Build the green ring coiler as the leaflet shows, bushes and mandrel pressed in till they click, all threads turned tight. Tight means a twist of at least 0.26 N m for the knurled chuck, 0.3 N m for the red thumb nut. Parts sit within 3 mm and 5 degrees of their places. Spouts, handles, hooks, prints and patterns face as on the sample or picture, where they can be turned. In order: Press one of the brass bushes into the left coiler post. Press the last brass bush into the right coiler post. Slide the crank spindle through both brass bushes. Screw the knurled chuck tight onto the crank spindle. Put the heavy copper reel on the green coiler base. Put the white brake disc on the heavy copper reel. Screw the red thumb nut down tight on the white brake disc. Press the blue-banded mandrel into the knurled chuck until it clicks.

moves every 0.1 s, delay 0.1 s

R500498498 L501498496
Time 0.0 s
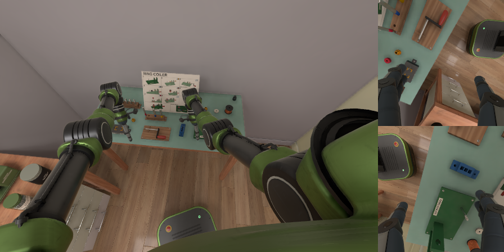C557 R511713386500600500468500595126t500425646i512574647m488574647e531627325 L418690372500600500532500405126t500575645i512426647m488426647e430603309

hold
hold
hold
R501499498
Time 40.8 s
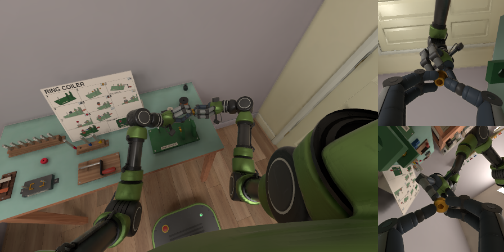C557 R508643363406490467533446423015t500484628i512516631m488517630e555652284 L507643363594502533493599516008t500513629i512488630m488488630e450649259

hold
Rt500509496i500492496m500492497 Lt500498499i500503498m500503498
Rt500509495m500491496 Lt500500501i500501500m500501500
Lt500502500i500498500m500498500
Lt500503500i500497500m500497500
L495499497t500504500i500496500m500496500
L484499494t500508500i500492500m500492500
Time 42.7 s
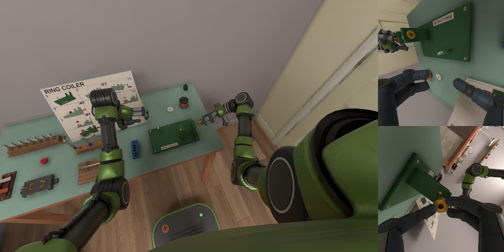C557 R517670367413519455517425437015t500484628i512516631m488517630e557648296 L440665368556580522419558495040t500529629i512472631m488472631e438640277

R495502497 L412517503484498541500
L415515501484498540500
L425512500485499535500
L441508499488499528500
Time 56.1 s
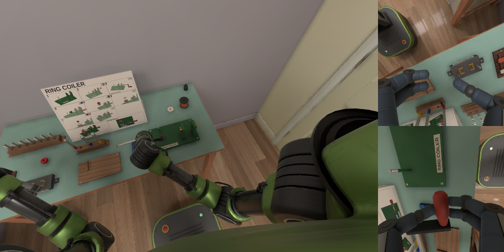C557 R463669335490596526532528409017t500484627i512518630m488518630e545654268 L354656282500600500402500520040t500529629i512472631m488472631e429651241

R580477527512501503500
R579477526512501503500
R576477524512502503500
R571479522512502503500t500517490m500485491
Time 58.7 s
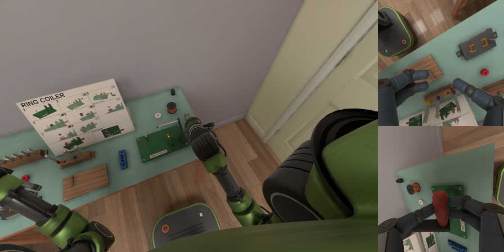C557 R504658350485587547527549417017t500483629i512517629m488517628e567652247 L354656283500600500402500520040t500529629i512472631m488472631e430651242

B537447446
B537447446
B535449448
B531455453
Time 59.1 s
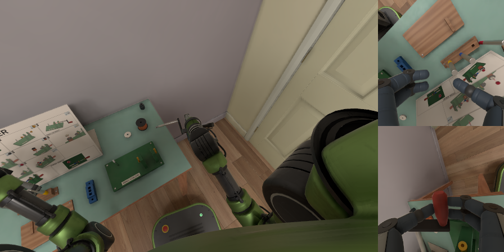C557 R503658349485587547527549417017t500483629i512517629m488517628e564652244 L353656282500600499402500520040t500529629i512472631m488472631e427651236

B526463462
B519473472
Rt500518488 B511484483
hold
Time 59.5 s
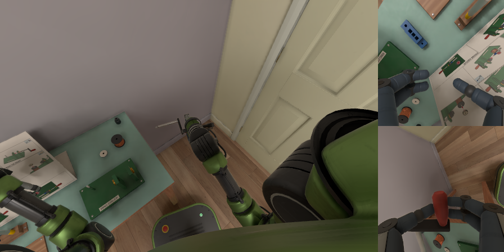C558 R503658349484587546527549417017t500483629i512517629m488517628e565651245 L353656281500600499402500520040t500529629i512472631m488472631e428651239

hold
hold
hold
hold
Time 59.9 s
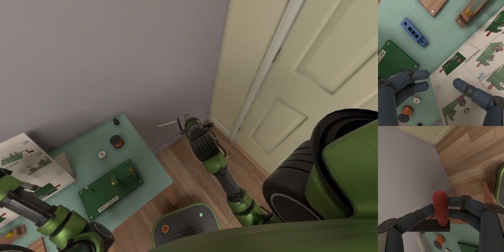C557 R504657350485587547527549417017t500483629i512517629m488517628e567652248 L354657283500600500402500520040t500529629i512472631m488472631e429651242

hold
hold
hold
hold
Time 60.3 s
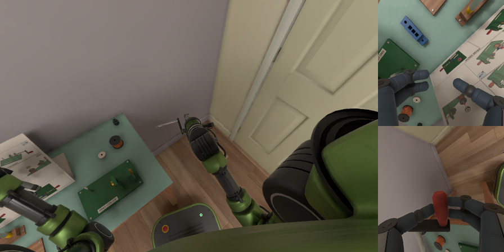C557 R503658350485587547527549417017t500483629i512517629m488517628e566652246 L353656282500600500402500520040t500529629i512472631m488472631e429651241

hold
hold
hold
L507499507500499500500
L514500516500498500500
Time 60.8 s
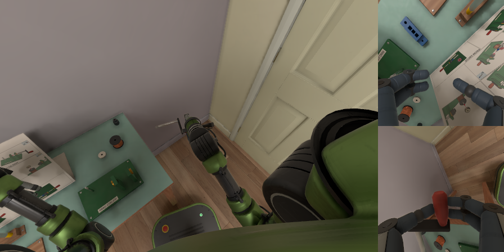C557 R503658350485587547527549417017t500483629i512517629m488517628e566652247 L353656282500600500402500520040t500529629i512472631m488472631e429651241

L526501531500496501500
L536502544500495501500
L544504556500494501500
L548505564500493501500
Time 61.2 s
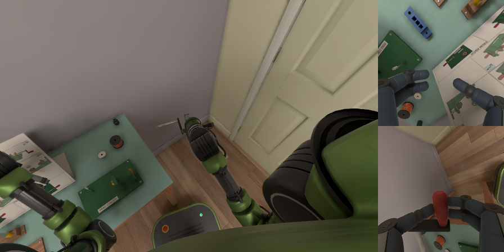C557 R503658350485587547527549417017t500483629i512517629m488517628e566652247 L361657292500600499401500516040t500529629i512472631m488472631e431651244

Ri500486494m500486493 L548507569500492501500
L546509572500492501500
L542513574500492501500
L538515576501492500500
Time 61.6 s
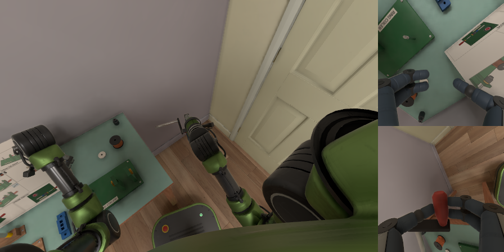C557 R503658350485587547527549417017t500483629i512517629m488517628e566652247 L375659314498600499400498507040t500529629i512472631m488472631e433650253

L533518578501492500500
L529519579501493500500
L525521579500493500500
L523522579500493499500
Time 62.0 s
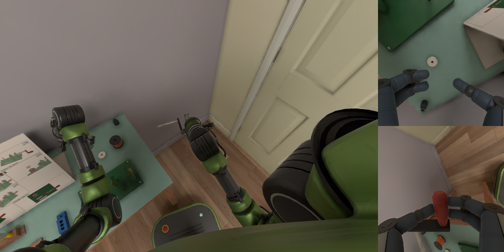C557 R503658350485587547527549417017t500483629i512517629m488517628e566652246 L385665338498600499400498499040t500529629i512472631m488472631e433644268

L522522580501492499500
L521522579501492499500
L519522576502493499500
L517520570502493499500
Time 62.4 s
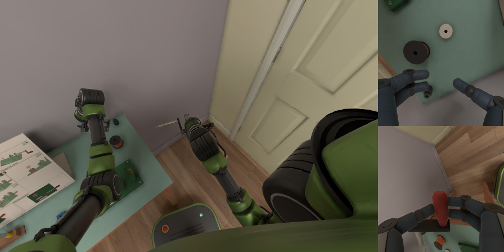C557 R503658349485587547527549417017t500483629i512517629m488517628e566652246 L392673363499600498400499491040t500529629i512472631m488472631e432632286

L514516556
L511511540502496500500
L507506523
L503503512
